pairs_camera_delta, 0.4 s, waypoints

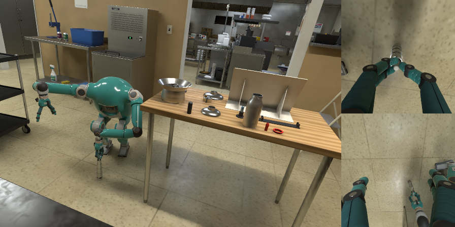R -947 21 1628, -11 91 40, 31 -35 88, 126, tips 0 -75 146, 12 74 147, -12 74 147. L -596 366 1787, -11 92 39, -20 36 -91, 3, tips 0 10 145, 12 -7 147, -12 -13 147. Base. Camera 1336, 10 -91 -40

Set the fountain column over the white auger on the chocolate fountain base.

R: index index_x=+0 index_y=+0 index_z=+0 middle middle_x=+0 middle_y=+0 middle_z=+0 | L: position x=+1 y=-6 z=-3 grip=-3 thumb thumb_x=+0 thumb_y=-12 thumb_z=-4 index index_x=+0 index_y=+5 index_z=-3 middle middle_x=+0 middle_y=+9 middle_z=-3 | base forward=+0 left=+0 turn_left=+0.0
